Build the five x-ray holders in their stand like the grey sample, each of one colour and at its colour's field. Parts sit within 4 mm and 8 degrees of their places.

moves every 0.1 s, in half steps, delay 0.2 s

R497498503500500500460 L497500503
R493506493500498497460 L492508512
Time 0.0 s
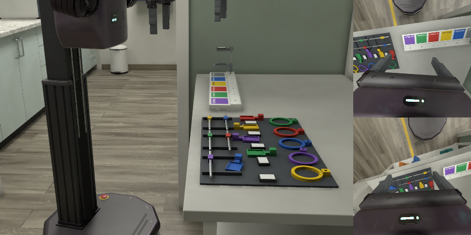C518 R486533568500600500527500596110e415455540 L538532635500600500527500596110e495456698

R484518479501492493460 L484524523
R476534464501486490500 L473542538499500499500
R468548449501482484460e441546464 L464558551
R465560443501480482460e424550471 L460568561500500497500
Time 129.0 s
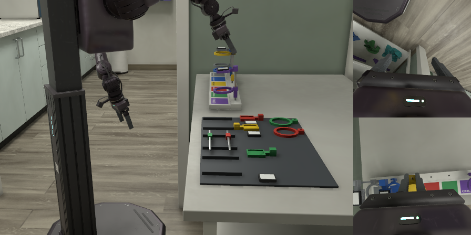C518 R560574695550586496492500400017e517484630 L436662715526596514452500588110e394539755

hold
hold
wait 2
R500516497
R500534497
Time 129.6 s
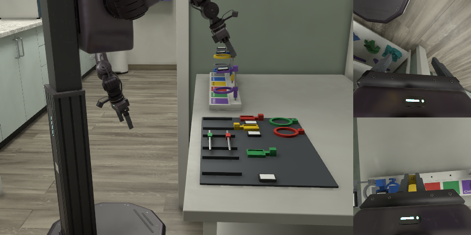C518 R560576695550586496492500400017e517486630 L436662715526596514452500588110e394539755

R499550499
R500556497
R498556496
R498548496e510542507
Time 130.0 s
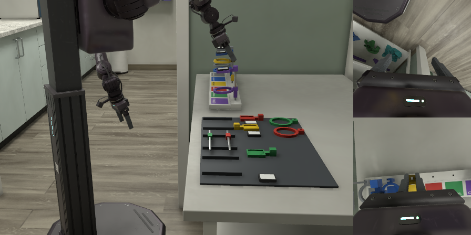C518 R560583695550586496492500400017e518490632 L436662715526596514452500588110e394539755

R498536496
R500526497501500501519
R500514497
hold
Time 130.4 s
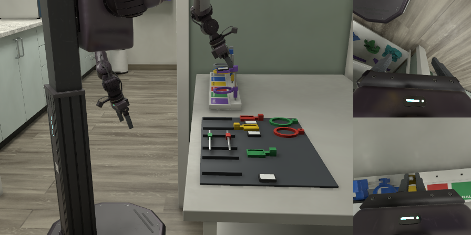C518 R560594694550586496492500400017e520497633 L436662715526596514452500588110e395539755

hold
hold
hold
hold
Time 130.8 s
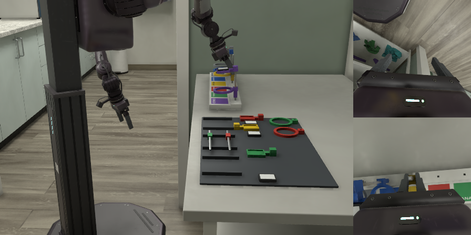C518 R560596695550587496492500400017e520499633 L436662715526596514452500588110e395539755

hold
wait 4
R497498497
hold
hold
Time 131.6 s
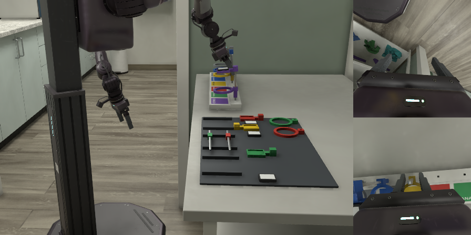C518 R560596694550587496492500400036e520499633 L436662715526596514452500588110e395539755

hold
R482484499
R463472499
R459464492500504500500
R461466483500510500500
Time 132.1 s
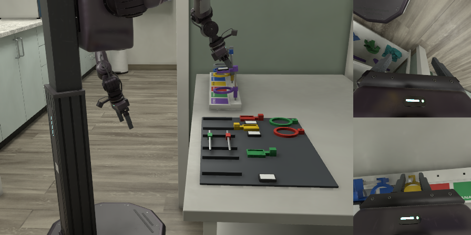C518 R559595695550587496492500400036e520498633 L436662715526596514452500588110e395539755

R476474470501520501500
R493484458503528506500
R504490449503534506500e504484487
R506492446503536506500e495472493
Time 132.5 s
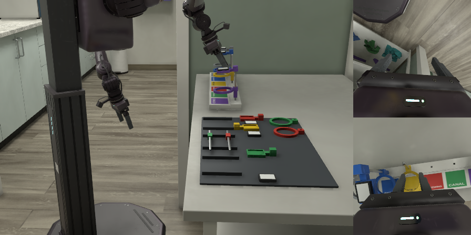C518 R551588692549587493484501401036e520493632 L436662715526596514452500588110e395539755

R505490445503536506500e498474490
R505490445503536506500e502478486
R508492444503536506500e504484487
R509496446503536506500e511494480
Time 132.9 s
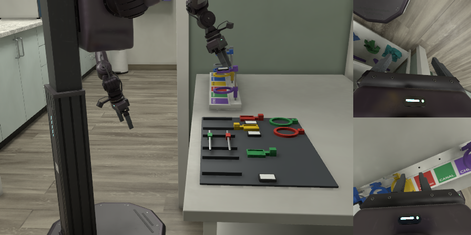C518 R552586681542589483459502409036e521488628 L436662715526596514452500588110e395539755

R511496447504536504500e516502474
R512498449504536504500e517504472
R514498450506536503500e510494477
R512498451506536503500e508490477
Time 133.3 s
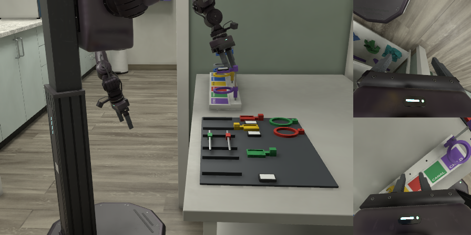C518 R554585669533591475435502424036e523486623 L436662715526596514452500588110e395539755

R512498451506536503500
R514500453506536500500
R514502453506536500500
R514502453507536501500
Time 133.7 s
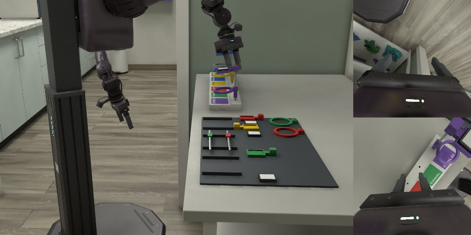C518 R557585659523593471417504445036e526484616 L436662715526596514452500588110e395539755

R515502451507536501500
R516502453506536500500
R517502455506536500500
R515502457506536500500
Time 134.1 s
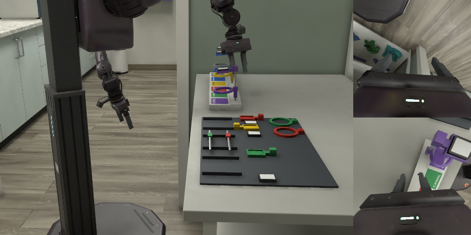C518 R561586649515594471405506470036e530486607 L436662715526596514452500588110e395539755

R517502455507536498500
R517504455508536500500e507504463
R517504455508536500500
R518504457507536498500
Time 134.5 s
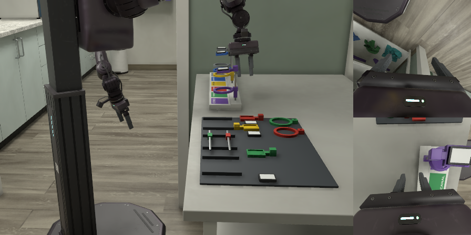C518 R565587640507596472400507498036e532488598 L436662715526596514452500588110e395539755

R517506455507536498500
R515506454507534498500
R512506451507534498500
R509506451507536498500
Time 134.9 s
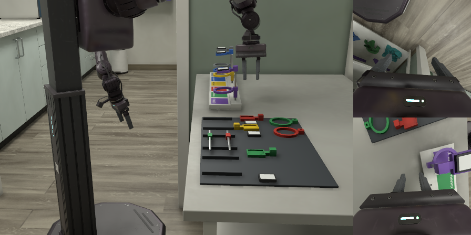C518 R569588630501597477404507526036e533489589 L436662715526596514452500588110e395539755

R508506450506536500500
R506506446504536498500
R505508442506536497500
R502510439507536495500
